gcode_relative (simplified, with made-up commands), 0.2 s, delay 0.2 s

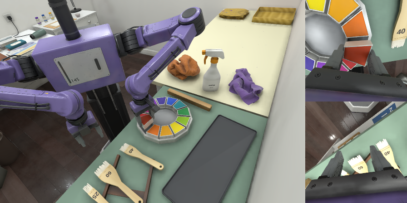R 382 -45 983, 0 0 -100, -22 97 0, 67. L 343 196 946, 0 0 -100, 25 -97 0, 58. Base. Camera 852 141 1534, -71 14 -69, 30 94 -12

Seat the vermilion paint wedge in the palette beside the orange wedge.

T1 G91 G1 X0.0 Y0.0 Z0.0 A0.0 B0.0 C0.0 S67.5
T2 G91 G1 X-0.4 Y0.8 Z-0.6 A0.0 B0.0 C0.0 S52.0
